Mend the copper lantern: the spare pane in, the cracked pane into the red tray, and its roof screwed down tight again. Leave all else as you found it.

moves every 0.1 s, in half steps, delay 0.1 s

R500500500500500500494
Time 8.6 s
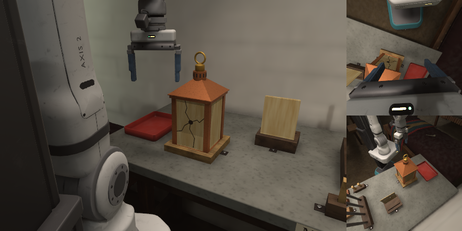C520 R488541421500600500401500511110e464461333

R503494503500506500500
R509486508500516500485
R519476513500528500500
R524472519500536500491
R527470522500540500500
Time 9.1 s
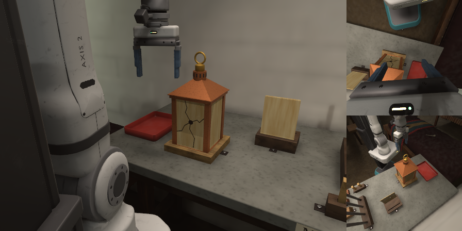C520 R490538423500600500403500524091e464461334

R531472524500540500491
R531472524500540500500
R531472524500540500490
R532472525500542500500
R532474525500542500491
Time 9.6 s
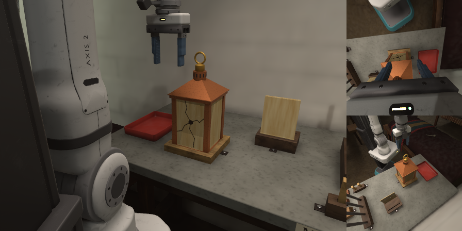C520 R498531429500600500417500556068e466461341

R532476525500540500500
R532476525500540500494
R532474525502540499500
R532474525500542500500
R534476524500542500500
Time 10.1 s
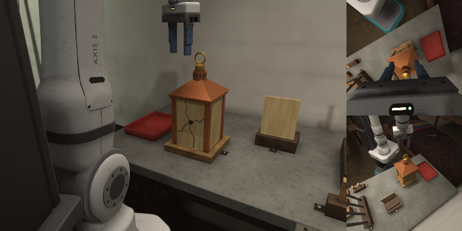C520 R506524435500600500442500581054e470461348

R535478525500540500500
R534478527502540499500
R534476527500540500500
R534478527500540500500
R534482527500540500500
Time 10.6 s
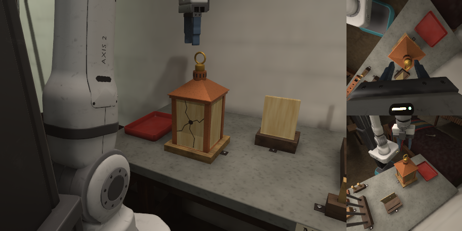C520 R515518442500600500474500597054e474463356

R530486522500536500500
R523494517500526500500
R513498509500516500500
R505500503
hold
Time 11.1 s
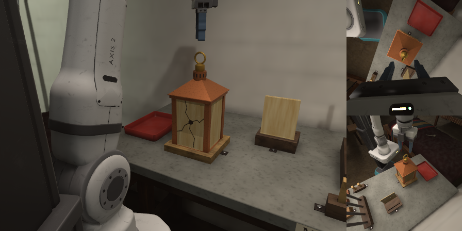C520 R520516446499600500498500600054e478465363

hold
hold
R500522500502498499500
R500548500500496500500
R501570502500496500500
R501576502500496500500
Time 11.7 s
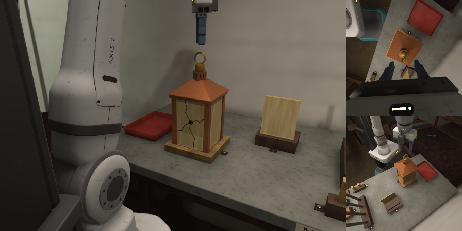C520 R520521446500600500497500600054e478465363

R502572499
R502562499
R500546500
R500532500
hold
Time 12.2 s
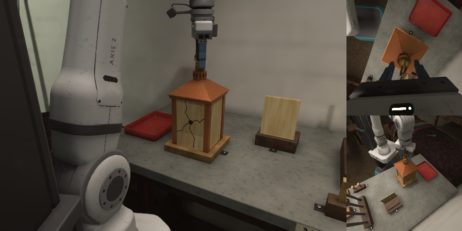C520 R521538446500600500495500600054e478465364

R500504500
hold
R500500500500500500460
R500500500500500500460
R500500500500500500460
R500500500500500500460
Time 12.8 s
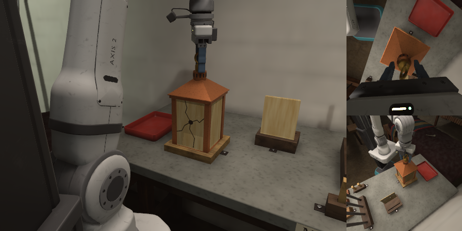C520 R521539446500600500495500600048e479465364

R500500500500500500460
R500500500500500500465
hold
hold
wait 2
R501498502500456500500
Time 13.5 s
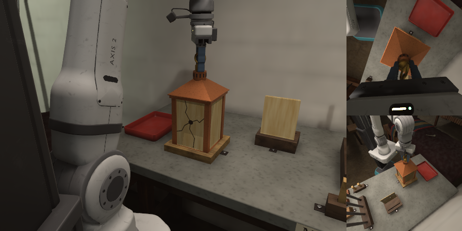C520 R521539446500600500495500600029e479465364

R501498502500412500500
R501498502500386500500
R500498500500382500500
R500498500500382500500
R500498500500382500500
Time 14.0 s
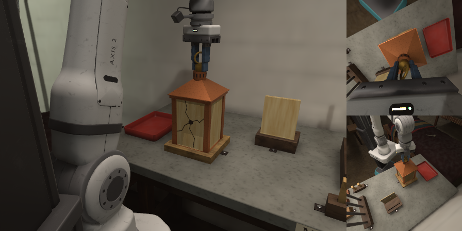C520 R521539446500600500426500567029e479465364

R500498500502384499500
R500498500502384499500
R500498500500384500500
R503498500500384500500
R503498500500384500500
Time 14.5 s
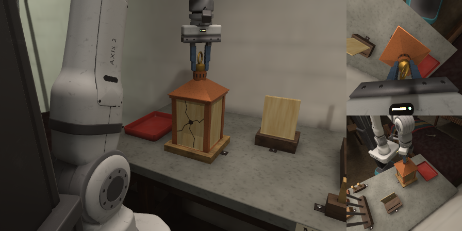C520 R520539446500600500403500474029e479465364

R503498500502384499500
R500498500502384499500
R501498502502384499500
R501496502500384500500
R501496502502384499500
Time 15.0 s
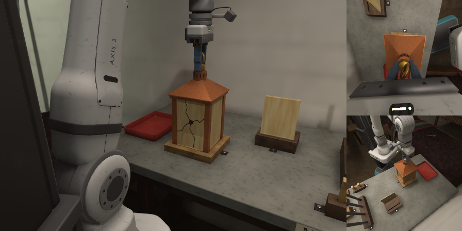C520 R520539446500600500470500405029e479465364

R500498500502384499500
R500498500502384499500
R501496502502384499500
R501496502500390500500
R501496502500428500500
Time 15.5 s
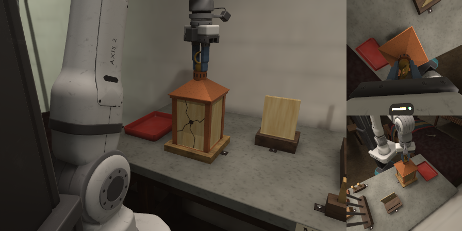C520 R521539446500600499571500429029e479465364

R501496502502470499500
hold
hold
R500496500500500500519
hold
hold
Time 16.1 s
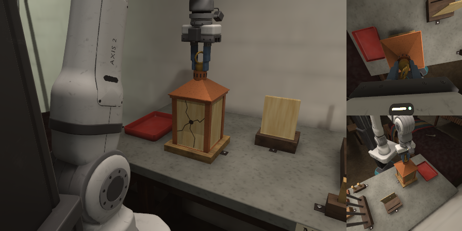C520 R521539446500600499580500440030e479465364

R500500500
hold
hold
R500500500500508500500
R500500500500544500500
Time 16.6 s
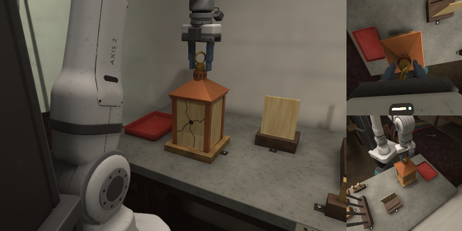C520 R521539446500600500579500439048e479465364

R500500500500584500500
R499500498500608500500
R499500498500614500500
R500500500500616500500
R500500500500616500500
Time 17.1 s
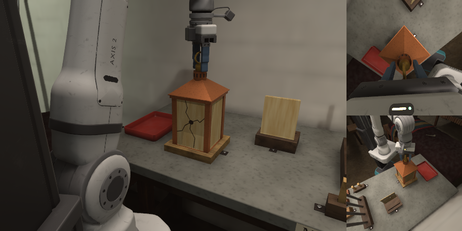C520 R521539446500600500524500403048e479465364

R500500500500614500500
R500498500500614500500
R500498500500614500500
R500500500500614500500
R500500500500614500500
